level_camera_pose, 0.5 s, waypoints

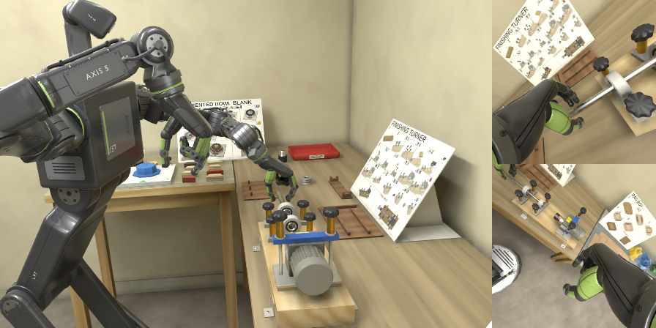R -136 239 786, -34 94 -3, 94 34 9, 26, tips 15 18 124, 15 75 126, 7 44 74, -10 40 66, -22 39 60. L 85 494 1240, -1 100 2, -100 -1 -7, 30, tips 15 -24 124, 24 -69 125, 6 -70 126, -10 -41 64, -22 -40 57. Base. Camera 1407, -1 29 96, 100 5 0
R466560447466594497594534509026t500500500i500500500m500500500r500500500l500500500 L521624560499600502400499493030t500500500i500500500m500500500r500500500l500500500 B500500500

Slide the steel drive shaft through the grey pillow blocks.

L521624570499600502400499493031t500501500i500499500m500499500r500501502l500500501
